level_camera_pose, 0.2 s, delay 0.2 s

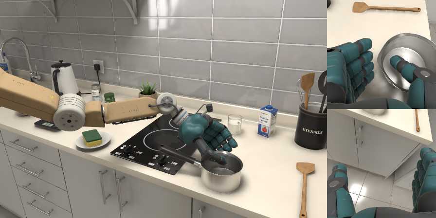R 101 519 365, 36 56 74, 93 -22 -29, 156, tips 0 -96 181, 43 93 184, 14 93 184, -14 93 184, -43 93 184. L 191 514 801, 73 63 -28, -37 1 -93, 38, tips 0 33 180, 43 -30 183, 14 -30 183, -14 -30 183, -43 -30 183. Camera 1488, -1 39 92, 100 3 0
R525630341536556574593478471156t500500500i500500500m500500500r500500500l500500500 L548629450573563472463501407038t500500500i500500500m500500500r500500500l500500500

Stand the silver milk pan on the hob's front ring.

L548629450573562472463501407029t500496500i500505500m500505500r500505500l500505500
